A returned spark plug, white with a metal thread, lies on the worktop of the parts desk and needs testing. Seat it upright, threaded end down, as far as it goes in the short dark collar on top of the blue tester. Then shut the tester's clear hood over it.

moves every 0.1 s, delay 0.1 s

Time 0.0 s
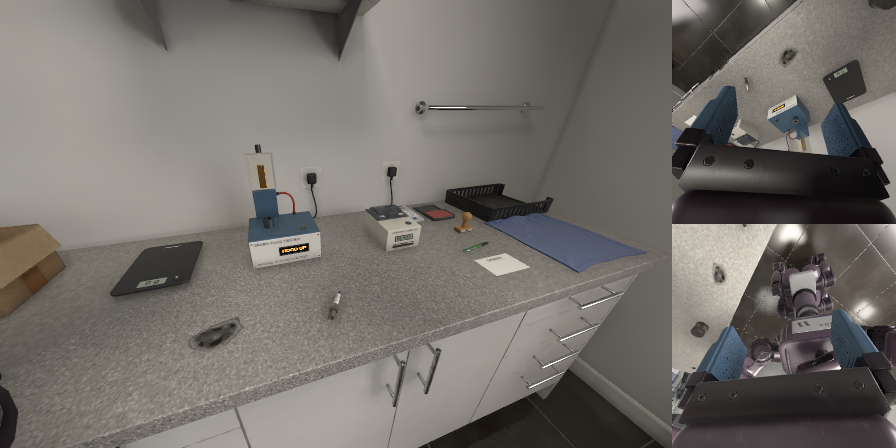C528 R515474304500600499589500454094e575455247 L435483299500600500411500546094e372480257

hold
L503503501498500498500e498503507
L508508504496499496500e495508519
L516518508490498491500e494511527
L526528513484497486500e495512529
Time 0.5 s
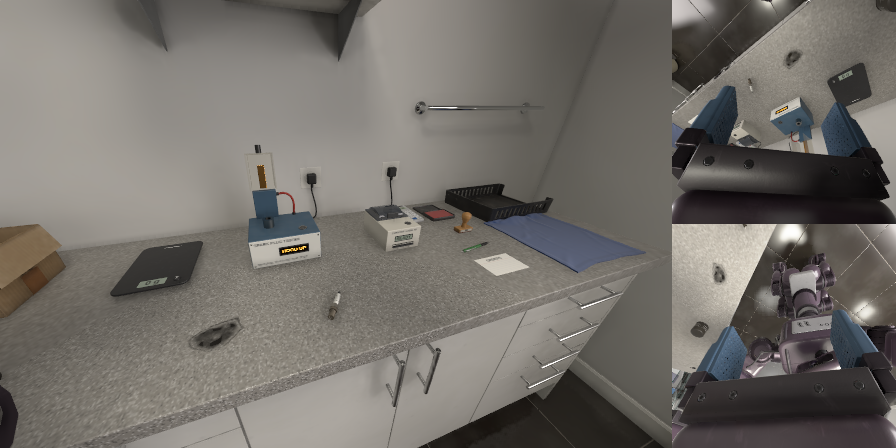C528 R515474304500600499589500454094e575455247 L438487301506600493411508544094e370482264

L535536516477495481500e497512530
L541541518473492478500e498514533
L544543520469489478500e499515536
L545542520467488479500
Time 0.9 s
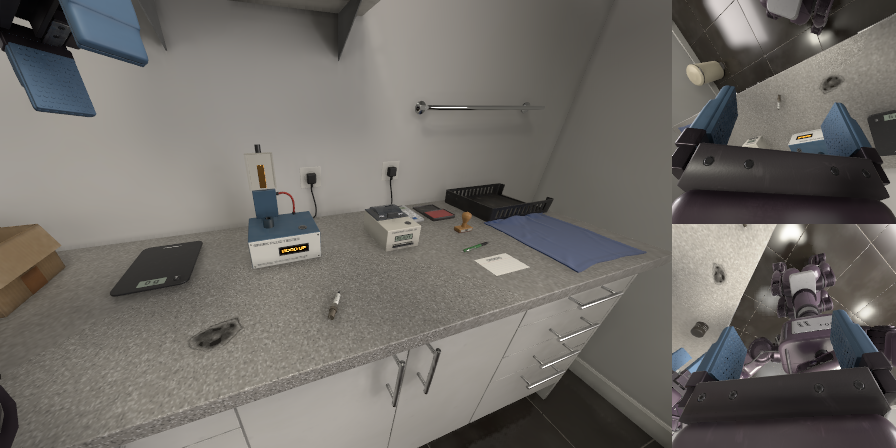C528 R515474304500600499589500454094e575455247 L454503307534586461415546525094e370488277

L545541520467486481500
L546541521467485482496
L547541523467483484500
L548541524466482486490
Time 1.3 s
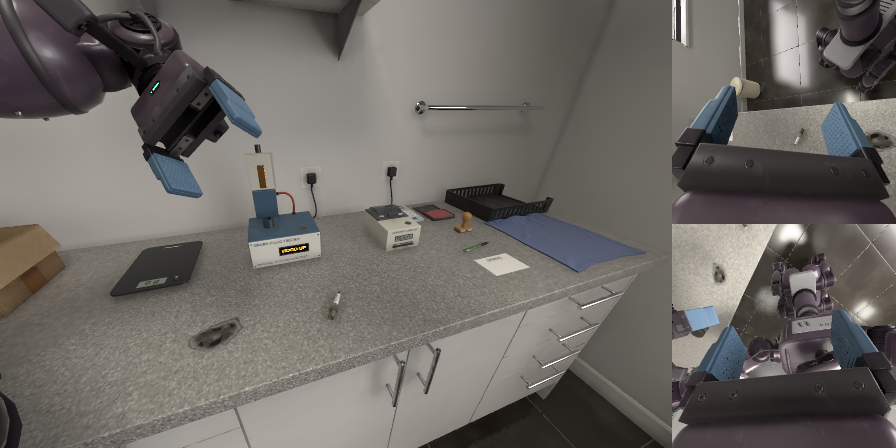C528 R515474304500600499589500454094e575455247 L472519315562550439428567481090e371499296

L548541525467480487500
L548542525468477489493
L547541525469475492500
L545540525469473495494
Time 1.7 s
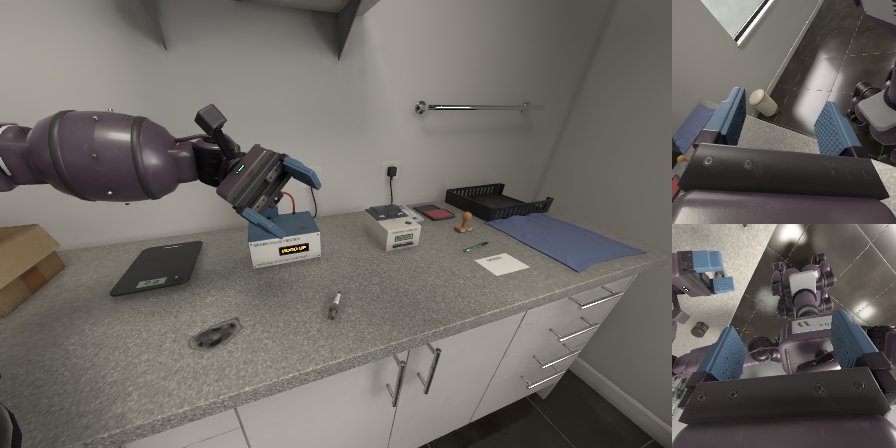C528 R515474304500600499589500454094e575455247 L491536325584512448451556434077e375519313

L541539526471472498500
L536538526472471501494
L530536524473471505500
L525534522473471508495
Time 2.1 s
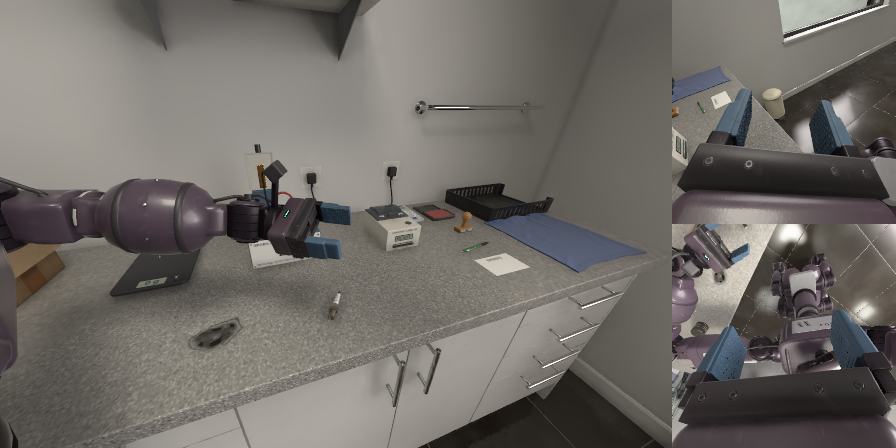C528 R515474304500600499589500454094e575455247 L506551335598499482483523404065e379538320

L520532521474472511500
L516532520475473514495
L511530518475474516500e512522508
L507529516475474518495
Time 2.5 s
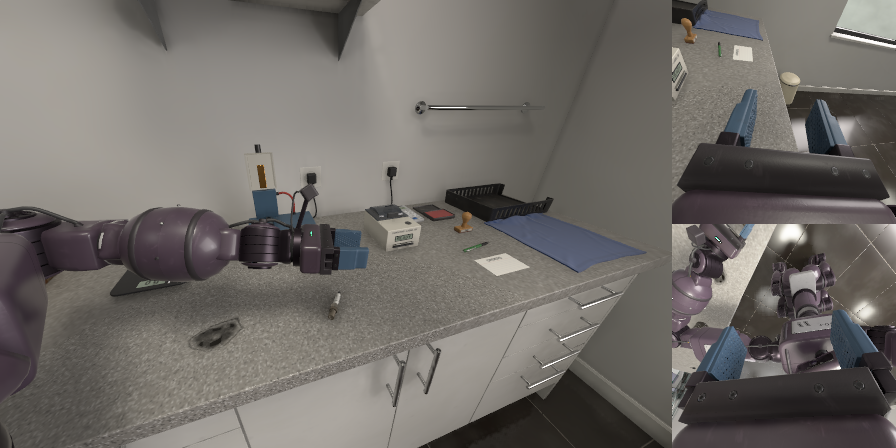C528 R515474304500600499589500454094e575455247 L513564342597517517519487403055e383550323

L503529514474475520500
L500528514474476521497
L497528512475478522500
L494527510475479524500
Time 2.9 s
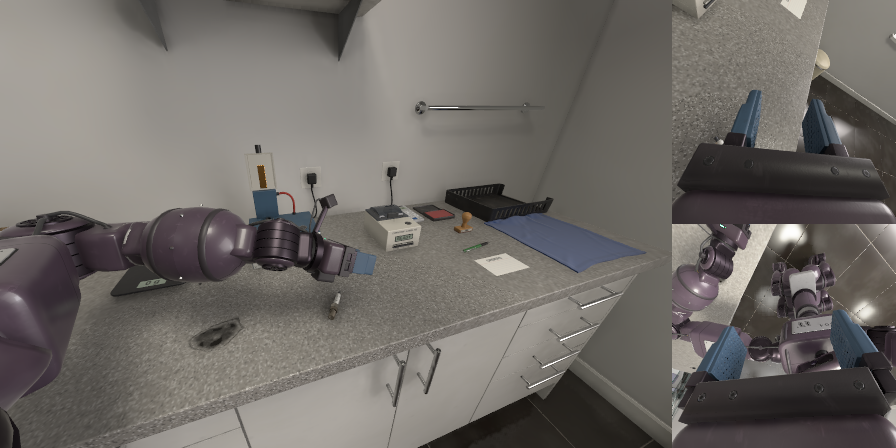C528 R515475304500600499589500454094e575455247 L514576348578552534556467424047e391551329

L491526509475480526500
L489525508475481527500
L487524507476483528500
L486523505477485529500
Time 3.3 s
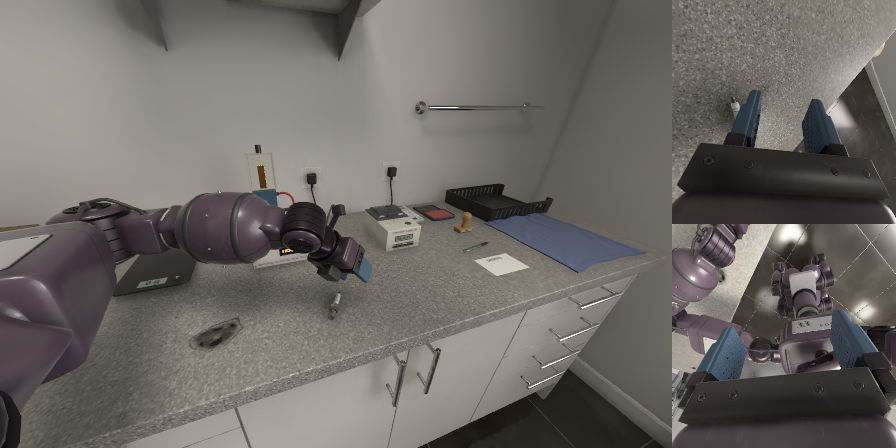C528 R515475304500600499589500454094e575455247 L509586351544586527584472454047e403549337

L486521504478487528500
L486518504480489526500
L488513503485492521500
L492509502490495514500
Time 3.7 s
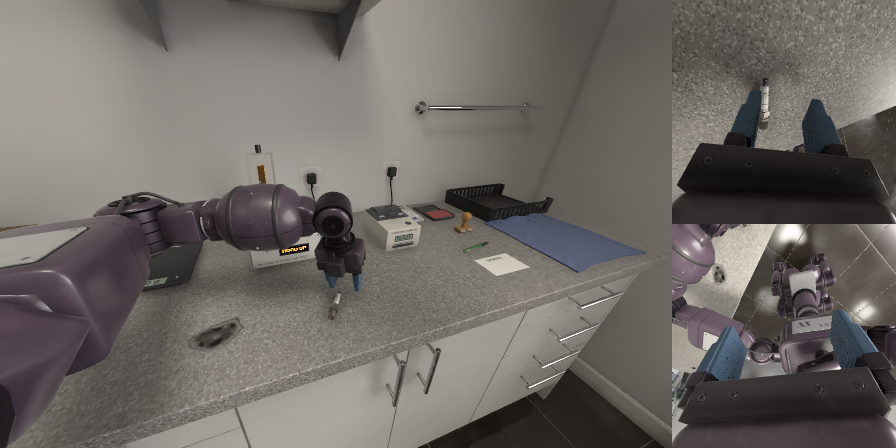C528 R515475304500600499589500454094e575455247 L504594352507600505596494473047e414549342

L496505501495498508500
hold
L500500500500500501500
L500500500
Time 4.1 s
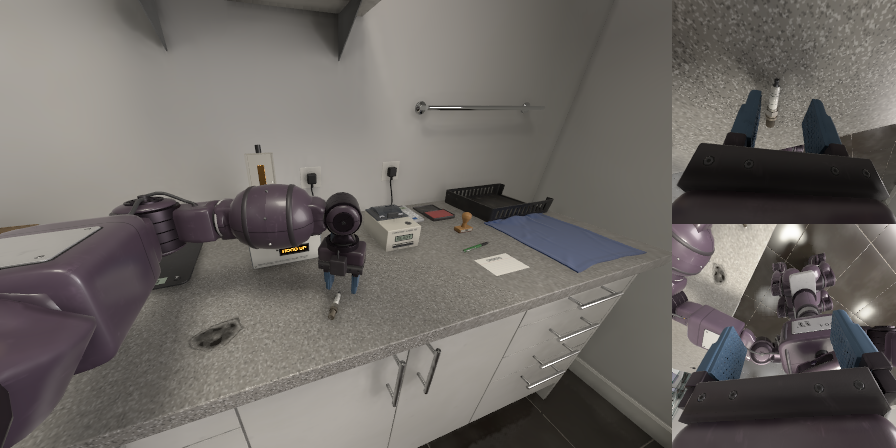C528 R515475304500600499589500454094e575455247 L503595352500600500597500475047e417549343

hold
L499501500500500500491
L497503499
L494506498500500500481
L493512497499499500500
L493518497
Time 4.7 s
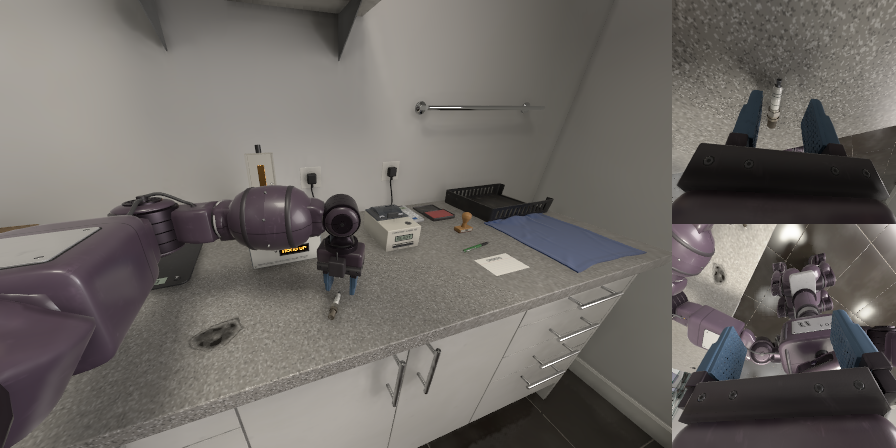C528 R515475304500600499589500454094e575455247 L501596352500600500597500475030e415550342

L495520498
L498518500
L500512500
L501507500
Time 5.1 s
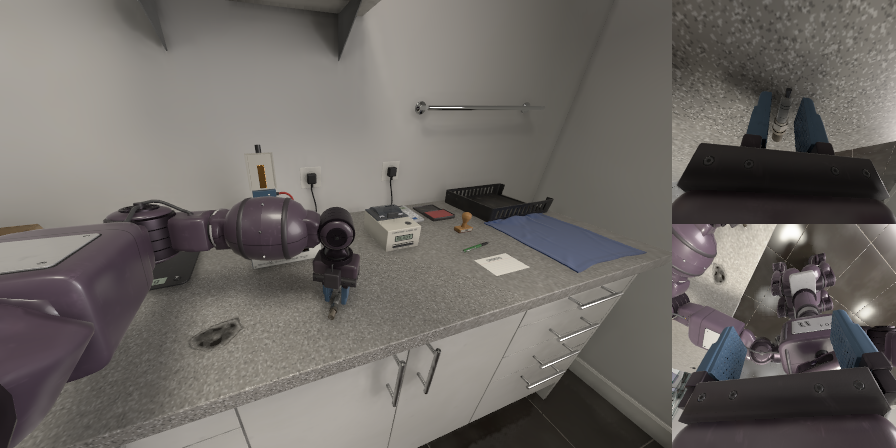C528 R515475304500600499589500454094e575455247 L500604351500600499597500476028e414553341

hold
L500501500
hold
hold
L500500500500500500472
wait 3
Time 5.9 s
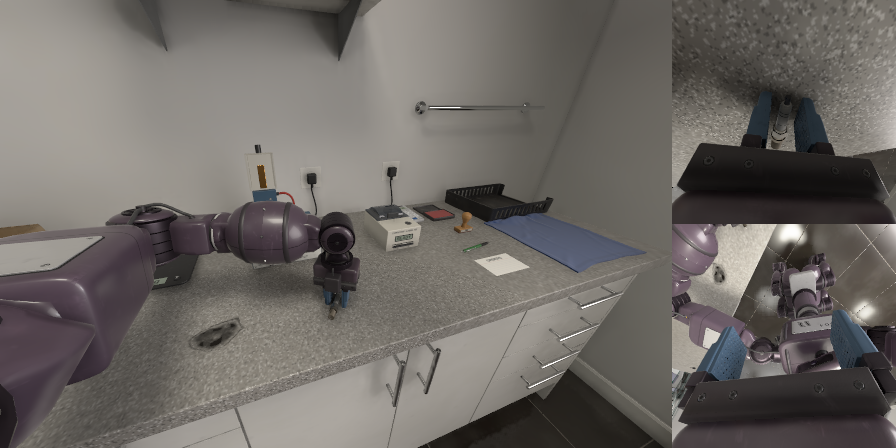C528 R515475304500600499589500454094e575455247 L500605351500600499597500476028e414554341

hold
hold
hold
hold
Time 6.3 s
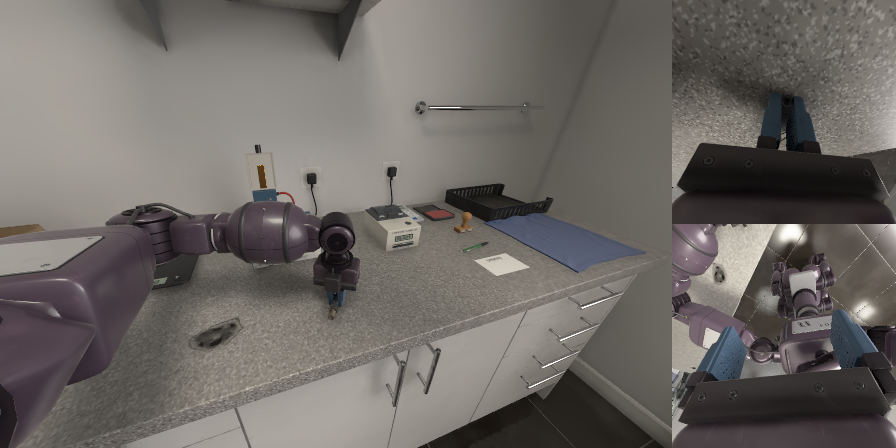C528 R515475304500600499589500454094e575455247 L500605351500600499597500476010e414554341

L500499500
L499495501502500499500
L499490502504499499500
L497481504509497498500
L496472508515494497500
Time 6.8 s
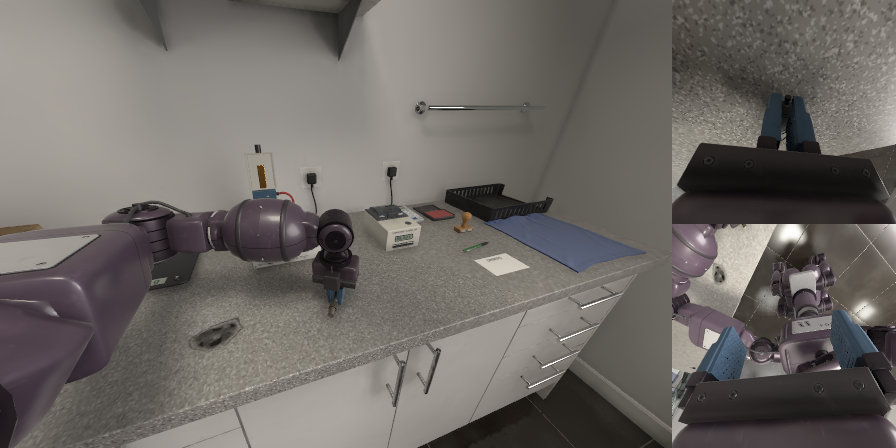C528 R515475304500600499589500454094e575455247 L499601352501600506597500478010e413552341

L493464513521492496500
L489461517525491496500
L485461520527490497500
L483462524529490498500
